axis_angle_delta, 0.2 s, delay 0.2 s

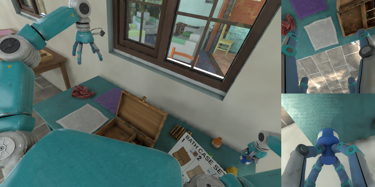R 431 -690 111, 19 -19 -96, 98 -2 19, 20, tips 0 -17 122, 18 0 123, 0 16 122, -15 0 122. L 500 281 506, 0 0 -100, 0 -100 0, 126, tips 0 73 123, 73 0 123, 0 -73 123, -73 0 123. Base. Camera -104 -91 811, 78 10 -61, 20 -97 10

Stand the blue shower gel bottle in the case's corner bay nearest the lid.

right position: -0.2 0.7 6.5; rotation: 0.57 -0.79 -0.24 0.1; gripper: 0.5; thumb: 0.0 1.3 -0.6; index: -2.1 0.0 -1.1; middle: 0.0 -1.8 -1.0; ring: 1.6 -0.1 -0.8
left position: 0.0 0.0 0.0
base: 0.0 0.0 0.0
